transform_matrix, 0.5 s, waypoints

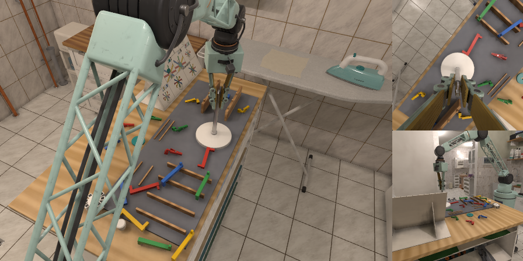R 892 -151 1047, 0 0 -100, -35 94 0, 17. Base. Camera 70 -247 1726, 68 15 -72, 24 -97 3
matrix: -0.937 -0.349 0.002 0.892 -0.349 0.937 0.005 -0.151 -0.004 0.004 -1.000 1.047; gripper: 0.017
base: 0.000 0.000 0.000

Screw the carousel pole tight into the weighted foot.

matrix: -0.939 -0.345 0.002 0.893 -0.345 0.939 0.005 -0.152 -0.003 0.004 -1.000 1.047; gripper: 0.028
